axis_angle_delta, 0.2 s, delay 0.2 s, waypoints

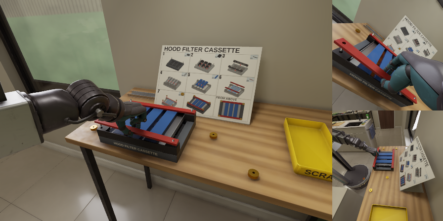R 628 -331 88, 17 -6 -98, 94 -29 18, 18, tips 15 30 122, 24 62 122, 7 63 122, -8 29 64, -17 31 56. Base. Camera 171 -512 425, 85 13 -50, 12 -99 -6

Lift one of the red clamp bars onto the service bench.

position: 0.0 0.0 2.4; rotation: 0.02 0.08 1.00 0.6; gripper: 0.3; thumb: 0.2 1.6 -0.5; index: -0.1 -0.9 -0.2; middle: 0.0 -0.4 -0.2; ring: 0.0 0.0 -0.2; little: 0.0 0.0 0.1
base: 0.0 0.0 0.0
